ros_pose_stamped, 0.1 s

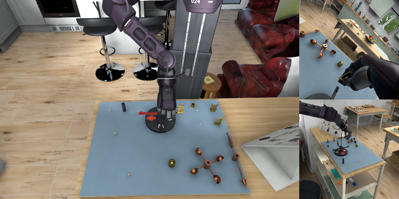R 560 -85 163, 0 0 -100, 98 18 0, 0, tips 12 34 104, 20 44 105, 5 46 105, -8 35 48, -18 34 43. Base. Camera 989 -81 721, -66 -12 -74, -16 99 -1
pose: {position: {x: 0.5596, y: -0.0853, z: 0.1631}, orientation: {x: 0.639, y: 0.769, z: 0.000, w: 0.001}}
gripper: {position: 0.0000}
thumb: {thumb_x: 0.0124, thumb_y: 0.0335, thumb_z: 0.1037}
index: {index_x: 0.0205, index_y: 0.0442, index_z: 0.1053}
middle: {middle_x: 0.0054, middle_y: 0.0458, middle_z: 0.1046}
ring: {ring_x: -0.0082, ring_y: 0.0351, ring_z: 0.0479}
little: {little_x: -0.0181, little_y: 0.0344, little_z: 0.0431}
base: {forward: 0.0000, left: 0.0000, turn_left: 0.000}

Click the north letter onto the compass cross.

pose: {position: {x: 0.5514, y: -0.1398, z: 0.1611}, orientation: {x: 0.640, y: 0.769, z: -0.002, w: 0.001}}
gripper: {position: 0.0003}
thumb: {thumb_x: 0.0154, thumb_y: 0.0496, thumb_z: 0.0978}
index: {index_x: 0.0181, index_y: 0.0351, index_z: 0.1015}
middle: {middle_x: 0.0045, middle_y: 0.0370, middle_z: 0.1005}
ring: {ring_x: -0.0082, ring_y: 0.0356, ring_z: 0.0473}
little: {little_x: -0.0181, little_y: 0.0354, little_z: 0.0432}
